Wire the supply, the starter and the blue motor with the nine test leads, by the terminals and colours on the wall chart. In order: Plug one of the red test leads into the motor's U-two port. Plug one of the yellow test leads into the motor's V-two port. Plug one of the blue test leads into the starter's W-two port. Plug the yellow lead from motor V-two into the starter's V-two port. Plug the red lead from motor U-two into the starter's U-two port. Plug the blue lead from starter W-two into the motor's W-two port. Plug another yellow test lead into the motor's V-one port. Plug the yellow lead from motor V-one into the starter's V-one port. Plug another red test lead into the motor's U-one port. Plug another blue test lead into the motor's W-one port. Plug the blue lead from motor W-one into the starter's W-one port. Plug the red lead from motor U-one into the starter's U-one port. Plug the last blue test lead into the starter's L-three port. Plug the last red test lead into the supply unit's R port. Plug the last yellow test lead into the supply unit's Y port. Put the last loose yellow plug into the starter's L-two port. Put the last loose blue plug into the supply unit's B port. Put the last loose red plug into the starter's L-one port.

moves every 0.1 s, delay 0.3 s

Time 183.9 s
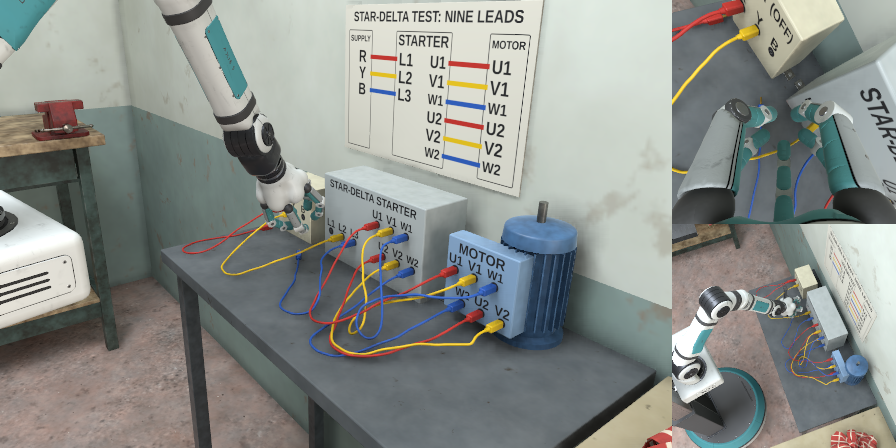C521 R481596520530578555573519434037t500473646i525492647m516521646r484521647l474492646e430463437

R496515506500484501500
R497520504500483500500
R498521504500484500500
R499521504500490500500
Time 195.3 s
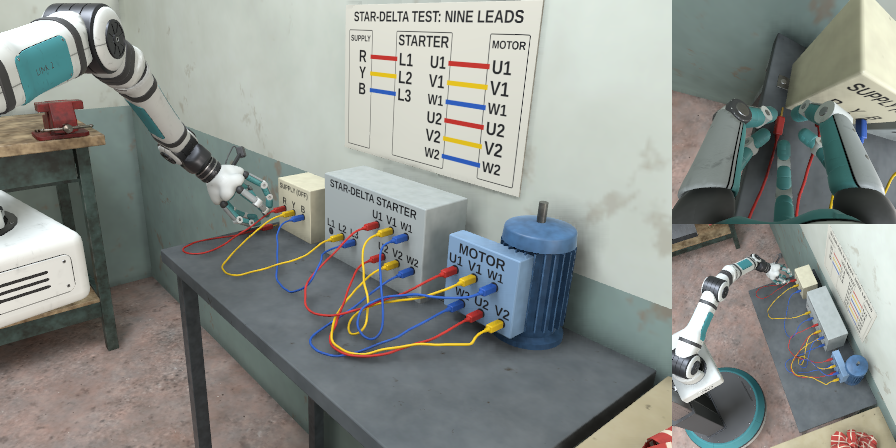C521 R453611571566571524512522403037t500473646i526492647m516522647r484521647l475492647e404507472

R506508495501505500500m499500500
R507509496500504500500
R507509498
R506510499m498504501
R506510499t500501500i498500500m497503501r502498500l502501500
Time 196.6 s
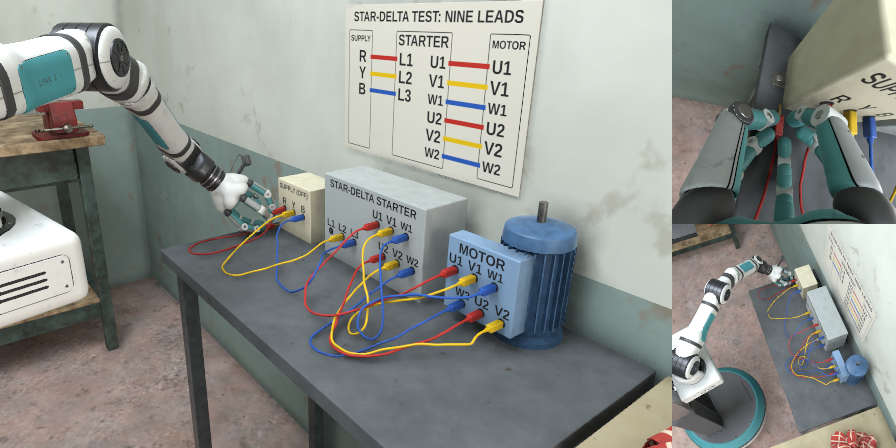C521 R456616570569570521507522403028t500477646i519494646m517514645r489517646l480493646e404514473

Rt500502499i497501498m494503500r502497499l503501499
R504505498t500510494i485505491m486492494r510486492l516505492
R501498497t500519488i473509481m479481485r518475482l529509483
R497491496t500524483i468510474m475476477r521471474l533511475
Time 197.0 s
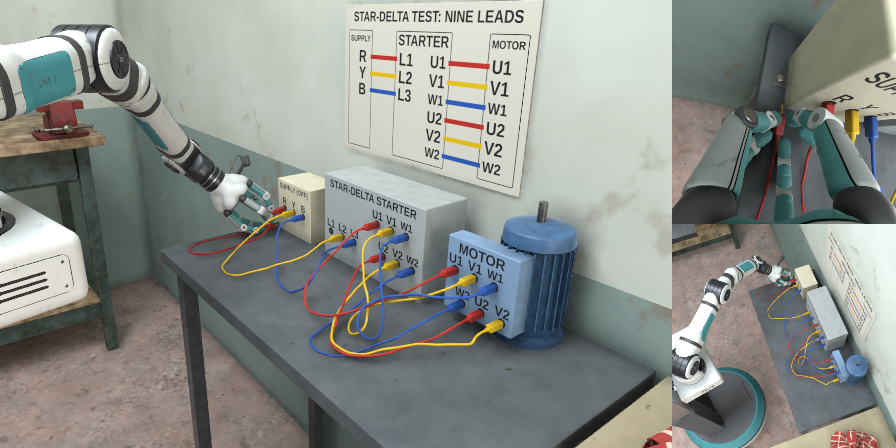C521 R456616570569570521507521403028t500482647i516495647m519516645r487518646l477493646e404515473

R492488497t500518487i476507479m480480481r514480481l524508481
R489488496
R492491497t500494505i510496507m503508506r493507507l491497507
R497495498m502506506r494506507l493498507
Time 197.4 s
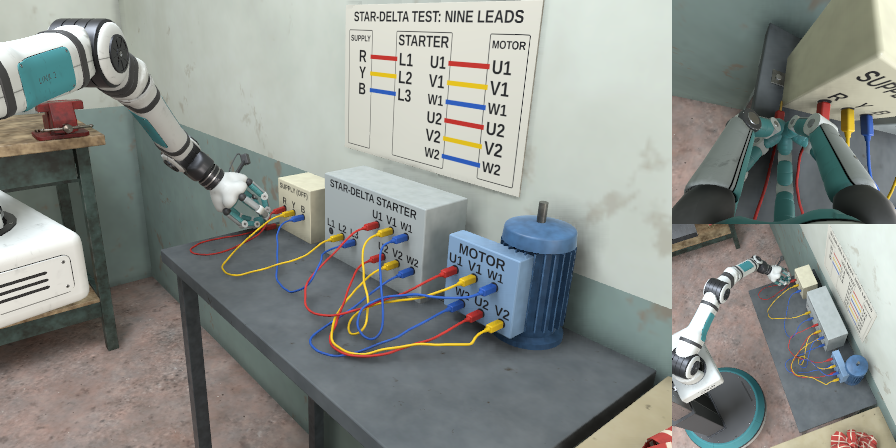C521 R455614569568570521507522403004t500491642i505500640m510509640r497507639l491497640e404512473

Rm501505505l494498506
Rm499500502
R500499498t500501500i500499501m500500501
R500502497499498501500t500505500i496501500m498498500r502497500l504501500
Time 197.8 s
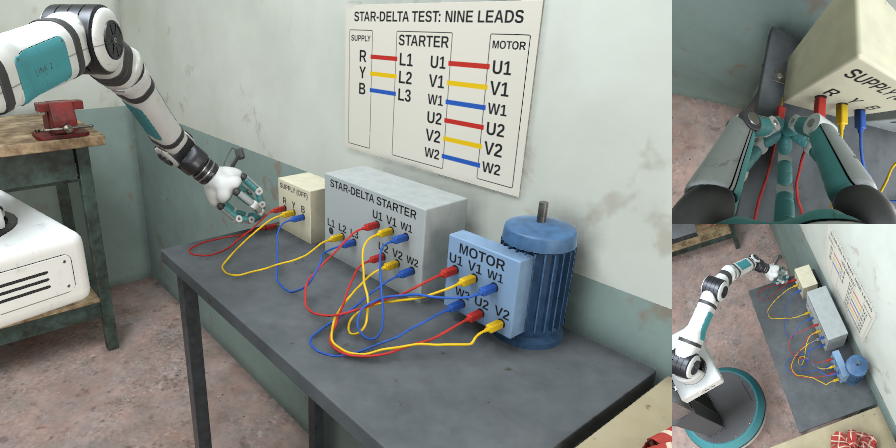C521 R452611569568571522508522403012t500487645i509498643m510513644r494510644l487496644e403507472

R501505496499496503500i496501500m497496500l505502500
R502507495499495504500t500505500i495502500r502496500
R503507495499496503500t500505500i495501500m497496500r503496500l505502500
R502506496499497502500t500506499i494501500m497495499l506502499
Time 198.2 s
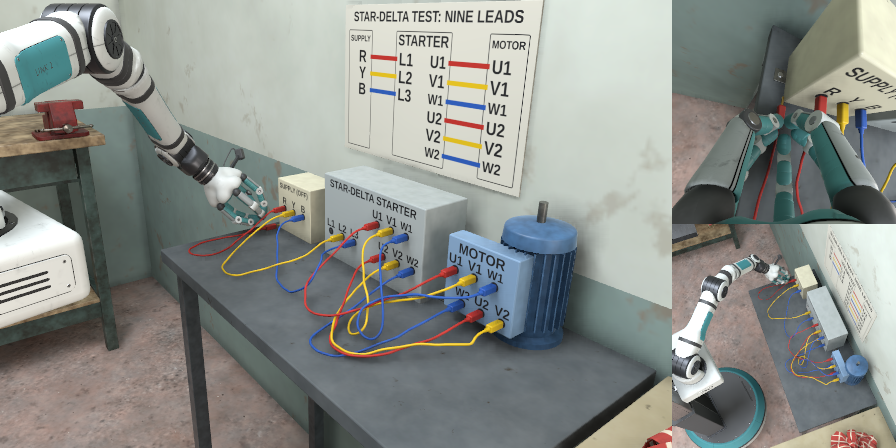C521 R452612568567571522509522403014t500486646i513496647m510514647r491512646l485495647e403507472

R501507498t500506499i492502501m496495499r503496500l507502500
R500507498t500507499i491502500m496494499r504494502l509502501
R499506498t500508499i490502498m495493500r504493501l510503499
R494503494t500510498i490502496m494492500r506491498l510503497
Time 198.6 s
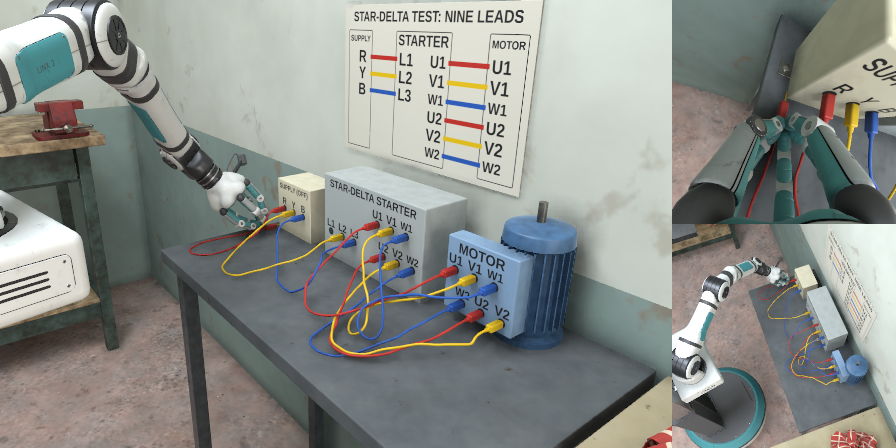C521 R453615567562574524514520403007t500490648i510497648m508511648r494509647l489497648e405506472

R489504490m493490498r505491496l509503496
R485503487
R484502485t500513494i489503495m491490494r504491496l509503496
R484502485t500522488i476508486m483478484r513479487l523507487
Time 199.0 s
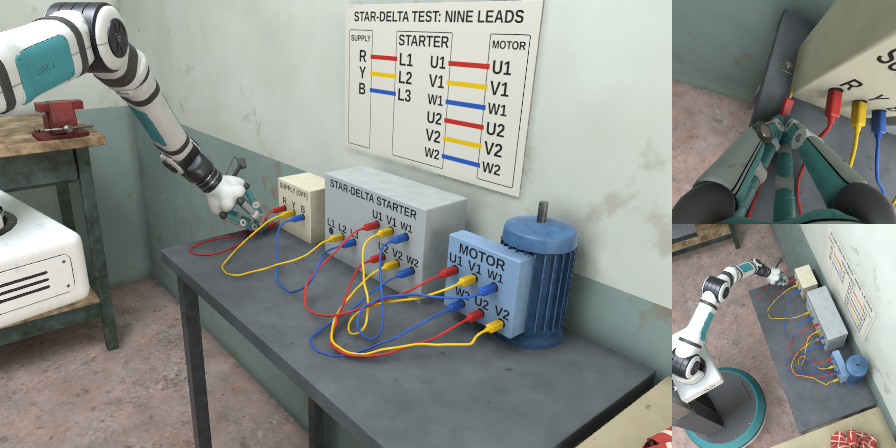C521 R452617567562574525514521403005t500490651i509497652m508510651r496508651l492497651e405506472

R484503486t500532480i462512473m475467471r521468473l537512473
R485503486t500539472i453515460m470460458r527460460l546515460
R485502485r526461460
R484501485
